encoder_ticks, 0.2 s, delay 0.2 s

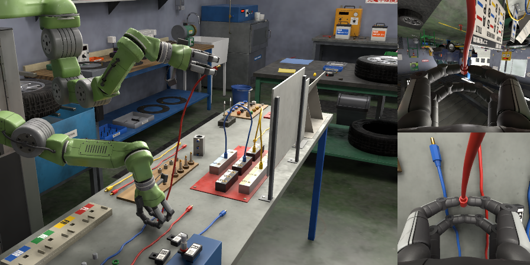R joints -23 10 48 30 37 -92 56, 562 50 7, 10 23 -97, 99 -14 7, 9, tips 19 -12 130, 18 13 131, -18 6 130, -18 -4 130. L joints -20 10 76 47 -30 -97 -19, 683 212 494, 71 66 -26, -68 74 0, 9, tips 18 13 130, 18 -12 131, -18 -5 129, -18 5 130. Torso joints 803. Base. Camera 1200 -909 720, -43 84 -34, 89 46 1
1789,2157,2597,2388,2475,998,2689,9,19,-12,130,18,13,131,-18,6,130,-18,-4,130,1824,2156,2910,2586,1701,941,1829,9,18,13,130,18,-12,131,-18,-5,129,-18,5,130,803,0,0,2048

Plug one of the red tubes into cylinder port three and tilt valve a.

1789,2157,2597,2388,2475,998,2689,0,18,-3,125,18,-5,121,-18,-9,121,-18,12,120,1824,2157,2910,2586,1702,941,1829,0,19,3,124,20,3,122,-18,7,121,-18,-7,122,803,0,0,2048
